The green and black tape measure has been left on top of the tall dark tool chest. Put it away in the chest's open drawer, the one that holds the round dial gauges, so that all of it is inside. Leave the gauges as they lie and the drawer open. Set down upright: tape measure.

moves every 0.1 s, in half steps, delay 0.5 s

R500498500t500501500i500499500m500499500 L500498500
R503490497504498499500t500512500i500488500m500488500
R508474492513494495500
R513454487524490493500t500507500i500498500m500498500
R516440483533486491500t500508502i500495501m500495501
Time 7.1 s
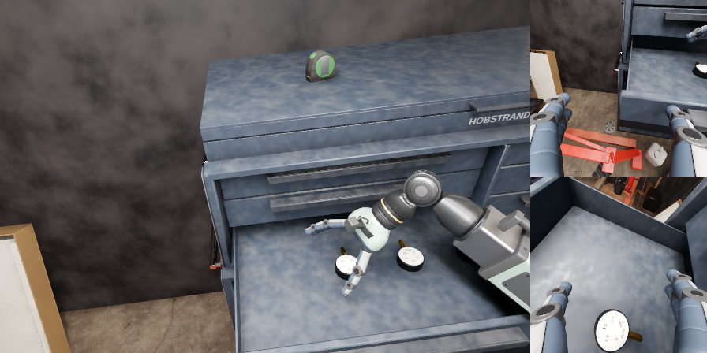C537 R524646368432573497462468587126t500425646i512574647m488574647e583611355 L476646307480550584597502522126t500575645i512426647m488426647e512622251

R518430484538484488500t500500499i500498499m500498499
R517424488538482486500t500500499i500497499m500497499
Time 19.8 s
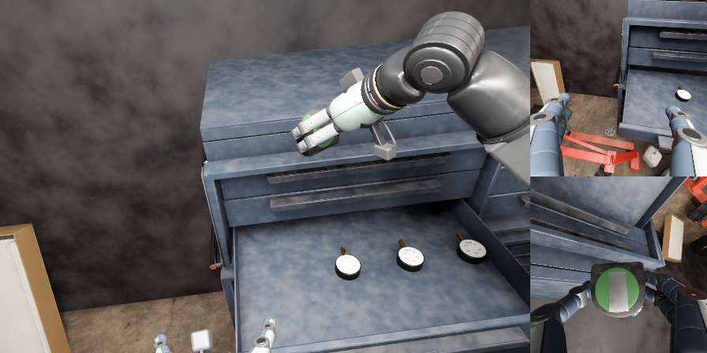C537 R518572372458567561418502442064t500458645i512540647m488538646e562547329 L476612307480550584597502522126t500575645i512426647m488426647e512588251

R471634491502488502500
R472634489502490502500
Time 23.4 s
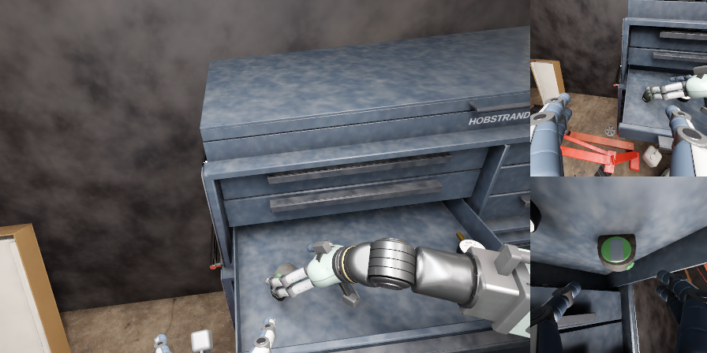C537 R505638359444564552432500427106t500438645i512561646m488561647e563602321 L476612307480550584598502522126t500575645i512426647m488426647e512588251

hold
hold
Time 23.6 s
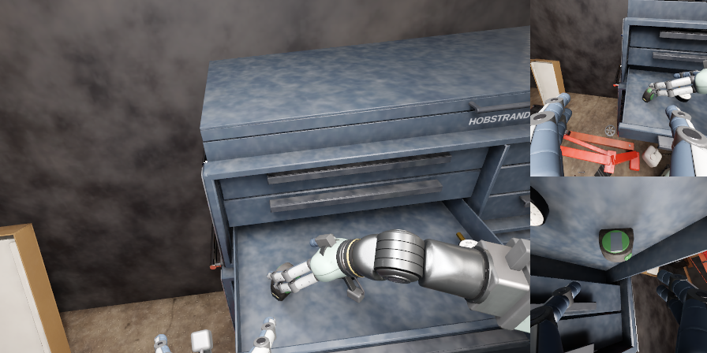C537 R506633358444564552432500427106t500438645i512561646m488561647e564598320 L476612307480550584598502522126t500575645i512426647m488426647e512588251

hold
R500500502
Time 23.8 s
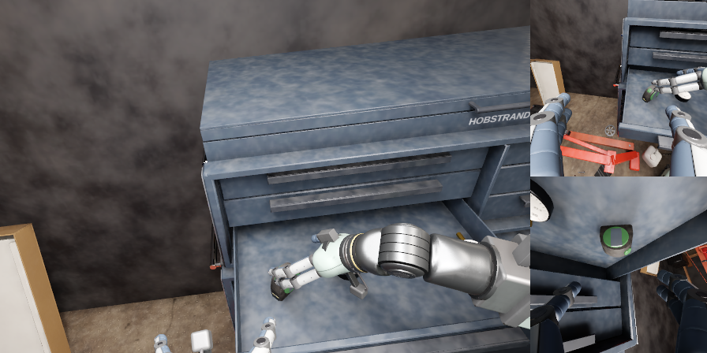C537 R507630357444564552432500427106t500438646i512561646m488561647e565596320 L476612307480550584598502522126t500575645i512426647m488426647e512588251

hold
hold
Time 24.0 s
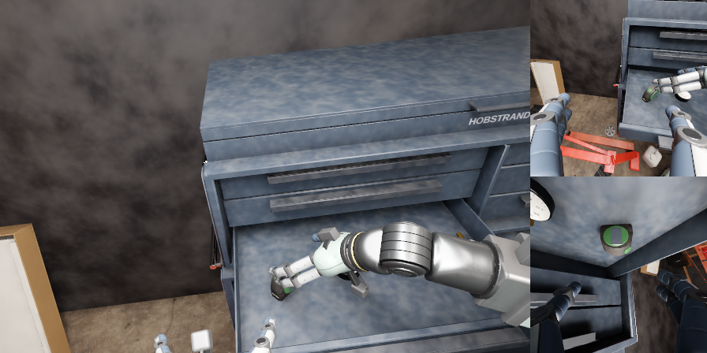C537 R507629357444564553432500427106t500438646i512561646m488561647e565596320 L476612307480550584598502522126t500575645i512426647m488426647e512588251

hold
hold
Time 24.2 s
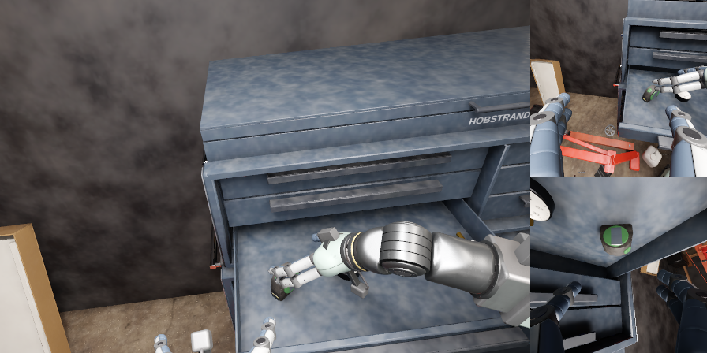C537 R507629357444564553432500427106t500438646i512561646m488561647e565596320 L476612307480550584598502522126t500575645i512426647m488426647e512588251

hold
hold
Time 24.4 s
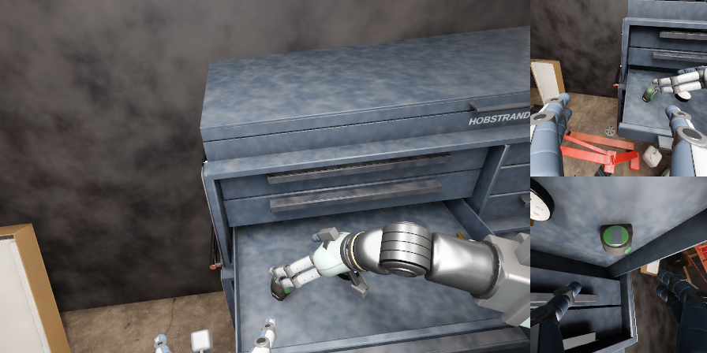C537 R507629357444564553432500427106t500438646i512561646m488561647e565596320 L476612307480550584598502522126t500575645i512426647m488426647e512588251

hold
hold
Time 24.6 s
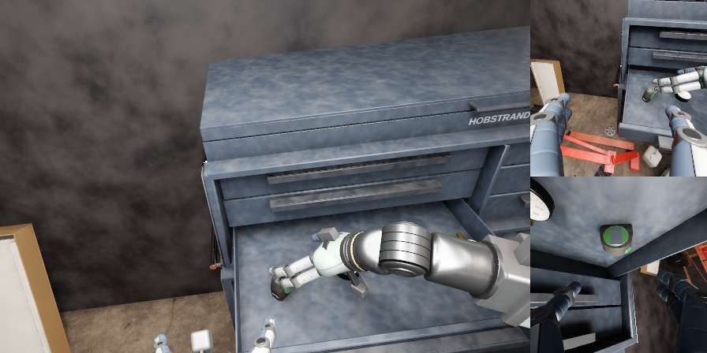C537 R507630357444564553432500427106t500438646i512561646m488561647e565596320 L476612307480550584598502522126t500575645i512426647m488426647e512588251

done
